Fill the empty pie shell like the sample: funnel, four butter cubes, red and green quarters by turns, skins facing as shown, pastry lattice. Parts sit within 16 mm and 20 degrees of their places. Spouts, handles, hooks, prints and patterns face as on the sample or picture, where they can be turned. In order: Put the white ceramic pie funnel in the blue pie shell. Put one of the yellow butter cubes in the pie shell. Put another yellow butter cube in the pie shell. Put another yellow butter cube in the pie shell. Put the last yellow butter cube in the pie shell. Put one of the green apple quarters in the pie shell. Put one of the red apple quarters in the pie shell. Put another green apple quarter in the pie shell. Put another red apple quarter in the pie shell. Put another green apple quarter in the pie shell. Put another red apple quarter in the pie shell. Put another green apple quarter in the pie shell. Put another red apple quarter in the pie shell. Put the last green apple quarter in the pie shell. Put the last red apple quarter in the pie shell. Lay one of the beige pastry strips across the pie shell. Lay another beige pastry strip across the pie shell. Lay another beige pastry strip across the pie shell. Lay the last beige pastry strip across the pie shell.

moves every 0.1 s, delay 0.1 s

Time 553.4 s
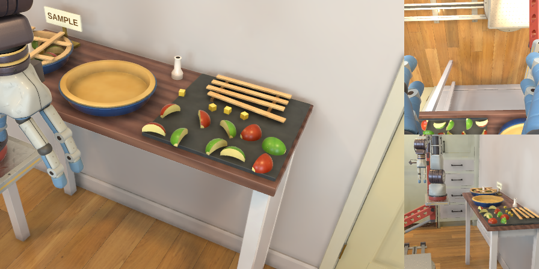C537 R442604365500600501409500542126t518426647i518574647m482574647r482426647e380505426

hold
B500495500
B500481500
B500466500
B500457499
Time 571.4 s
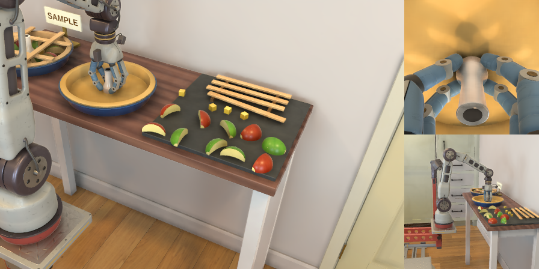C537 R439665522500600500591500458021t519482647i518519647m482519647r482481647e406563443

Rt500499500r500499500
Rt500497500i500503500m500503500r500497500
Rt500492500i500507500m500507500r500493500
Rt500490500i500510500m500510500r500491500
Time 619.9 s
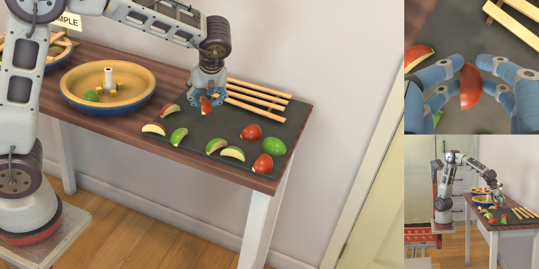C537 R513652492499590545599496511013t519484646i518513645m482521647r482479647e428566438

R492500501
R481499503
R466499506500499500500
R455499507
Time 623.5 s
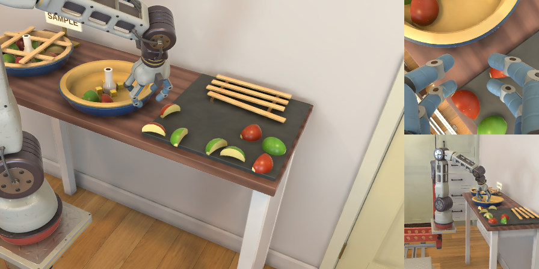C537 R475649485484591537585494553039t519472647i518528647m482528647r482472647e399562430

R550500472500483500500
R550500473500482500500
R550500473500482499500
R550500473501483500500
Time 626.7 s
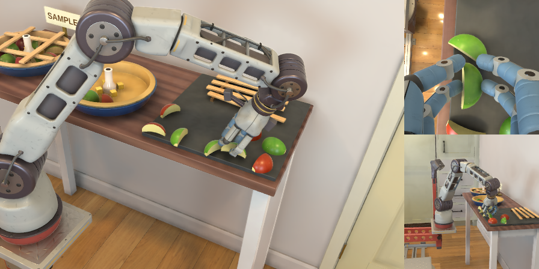C537 R529658452462589524534489594012t519485645i518514645m482519646r482481646e461581433

R499479500
R500487500
R500495500m500494498
hold
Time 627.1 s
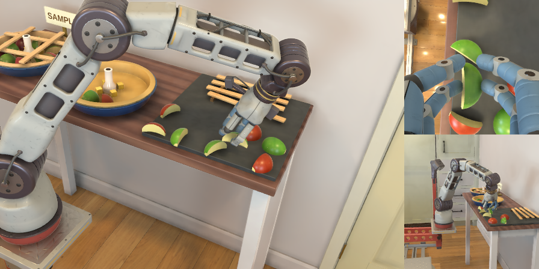C537 R529651452462590524534489594012t519485645i518514645m482519646r482481646e459580433

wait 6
R499499501
R494496504500501500500
R487492509500502500500
R475492517500504500500
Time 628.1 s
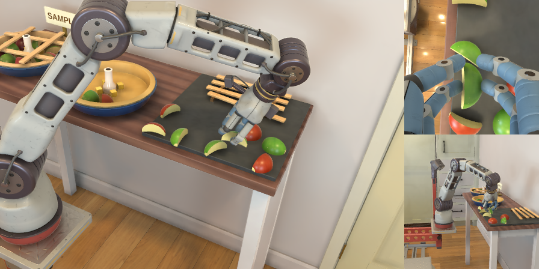C537 R528650453462589524534489593012t519485645i518514645m482519646r482481646e458579433

R463494525500506500500
R456497530500507500500
R454499531500507500500
R454500531501507500500
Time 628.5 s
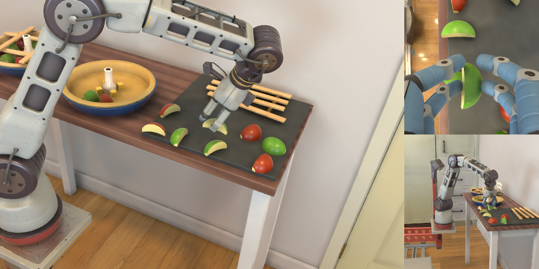C537 R514648463465590527541489590012t519485645i518514645m482519646r482481646e444572435

R454500531501508500500
R454501531500508500500
R453501531500507500500
R454501531501507501500
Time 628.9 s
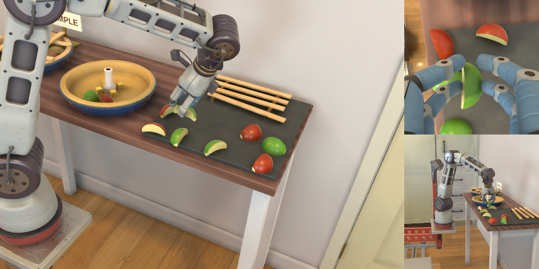C537 R494648478468590531551489585012t519485645i518514645m482519646r482481646e426565437

R454501531501507501500
R454501531500508500500
R454500531500508500500
R454501531501507500500
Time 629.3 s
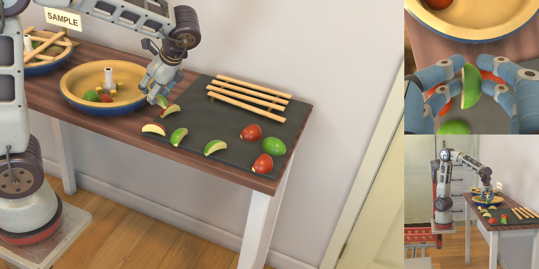C537 R475649492472590534561489579012t519485645i518514645m482519646r482481646e410562435

R455504531501507501500
R459510528501507501500
R465516524500506500500
R478521515
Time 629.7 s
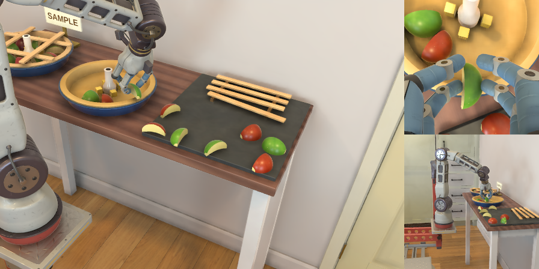C537 R456651505475589537569489572012t519485645i518514645m482519646r482481646e400562430

R490524507
R498521502501501501500
R500515501
R501508500500500500500t500497501i500502501m500497499r500503499
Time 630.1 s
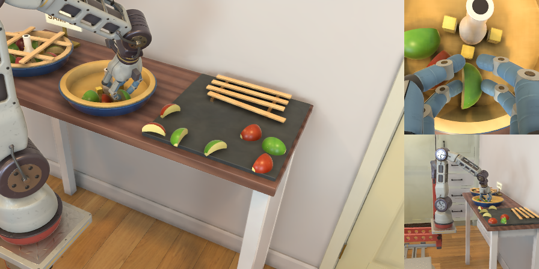C537 R450660510476589538571489569012t519485645i518514645m482519646r482481646e401562431

R500504500t500493502i500507502m500502500r500498500
Rt500491502i500510502m500506501r500496500
Rt500493501i500509501m500506501r500495500
Rm500505501
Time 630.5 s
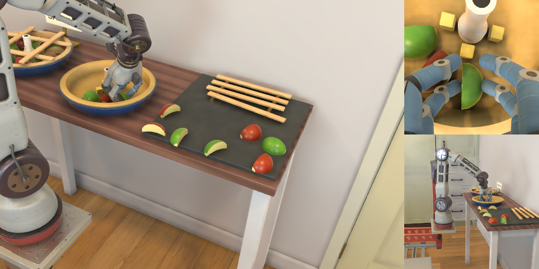C537 R450662510476589538571489569023t519479646i518519646m482521646r482479646e402562431

Rm500502500r500498500
R500498500
R500492500
R501485499t500498500i500502500m500502500r500498500
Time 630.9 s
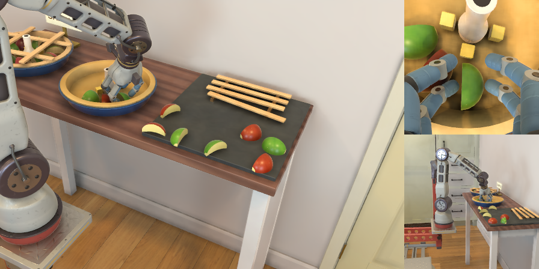C537 R450663510476589538571489569032t519476647i518524646m482525646r482475646e402562432

R503479496500498500500t500496500i500504500m500503500r500497500
R506476491500496500500i500503500
R514479481499491499500
R522484472499486499500
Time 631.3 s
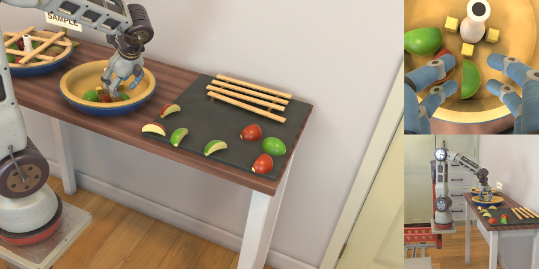C537 R451654508475589538569489571038t519473647i518527647m482527646r482473646e399562429

R527490466499484500500
R529495463499483500500
R530499463499482500500
R530501463499482500500
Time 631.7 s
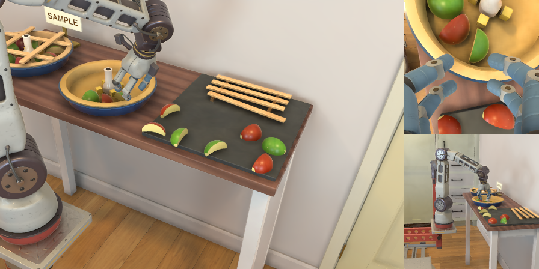C537 R461649494469590531552489585039t519472647i518527647m482528646r482472646e403562432

R529503464500482500500
R526505467500484501500
R519508476500488501500
R511509485500493500500
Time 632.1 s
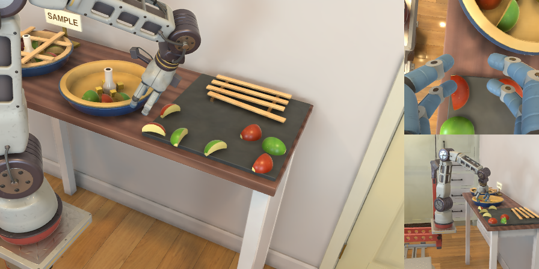C537 R473650478461589522529489595039t519472647i518527647m482528646r482472646e413563435

R505506493499497500500
R502502498499499500500
hold
hold
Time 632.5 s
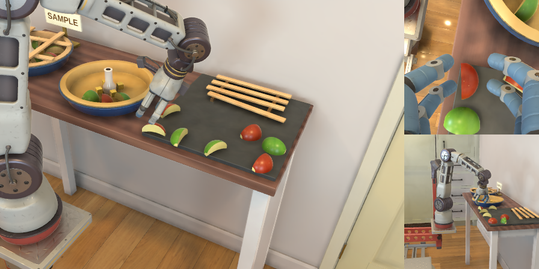C537 R476653474459589519522489597039t519472647i518527647m482528646r482472646e417563435

R500508501
R500515501
R500519501
R500519500t500502500i500498500m500499500r500502500
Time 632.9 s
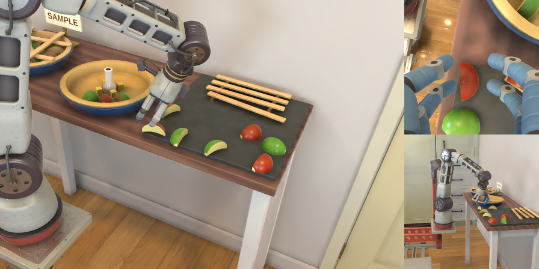C537 R476656474459589519522489597039t519472647i518527647m482528646r482472646e418563436

R500515500t500505500i500495500m500495500r500505500
R500511500t500508500i500491500m500492500r500508500
R500507500t500510500i500490500m500489500r500510500
R500504500t500503499i500495499m500496499r500505499
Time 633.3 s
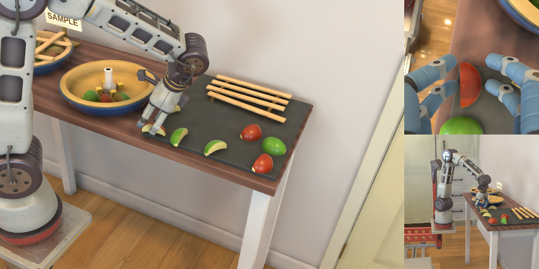C537 R476662474459589519522489597031t519476647i518523647m482524646r482476647e420564437

R500502500t500503499i500494498m500494498r500507498
hold
hold
hold
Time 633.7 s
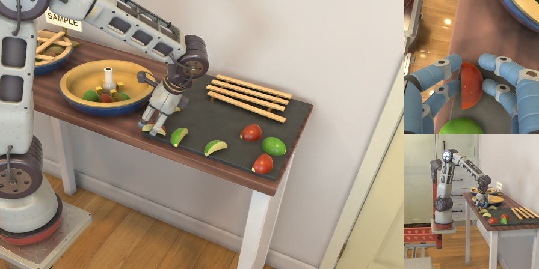C537 R476663474460589519522489597018t519482646i518516645m482521646r482480646e421564437

hold
R500500500
R500496500
R500491500
R500484500
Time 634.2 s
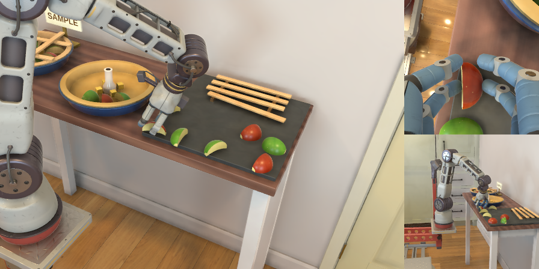C537 R476662474460589519522489597016t519482646i518515645m482520646r482480646e420564437

R500479500
R500478500
R500479500
R499487500
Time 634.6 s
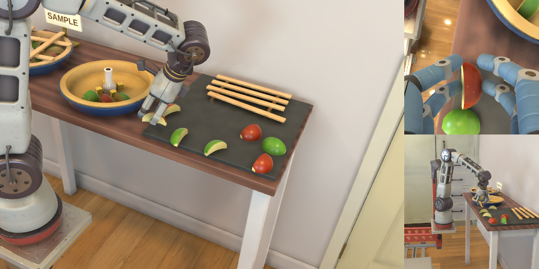C537 R476654474460589519522489597016t519482646i518515645m482520646r482480646e417563436

hold
R500500500
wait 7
R499500501
R496499508
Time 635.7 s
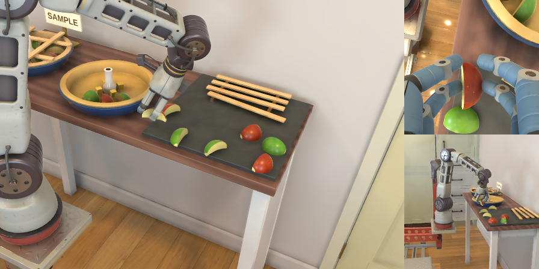C537 R475651474459589519522489597016t519482646i518515645m482520646r482480646e416563435

R492499517
R486499530
R480498541500499500500
R477497547
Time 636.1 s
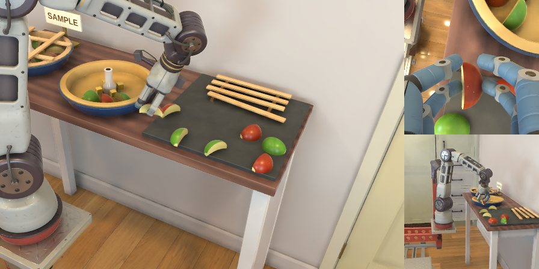C537 R472651481459589519522489597016t519482646i518515645m482520646r482480646e415563436

R476497549501499500500
R475499549
R476502549
R479507544
